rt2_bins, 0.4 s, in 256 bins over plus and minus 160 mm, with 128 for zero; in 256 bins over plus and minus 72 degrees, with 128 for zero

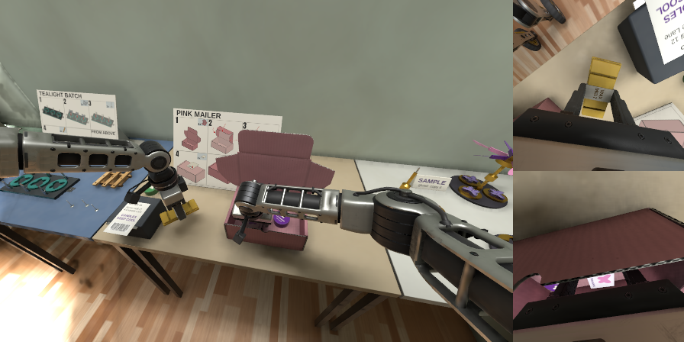R 476 39 21, 30 -3 -95, 9 100 0, 67. L 458 276 83, 1 -1 -100, 77 63 0, 44. Base. Head 5 41. Camera 124 7 557, 75 6 -66, 8 -100 0

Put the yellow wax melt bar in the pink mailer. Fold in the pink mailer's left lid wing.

0 128 128 139 128 128 128 101 128 128 128 128 128 128 174 128 128 128 128 128
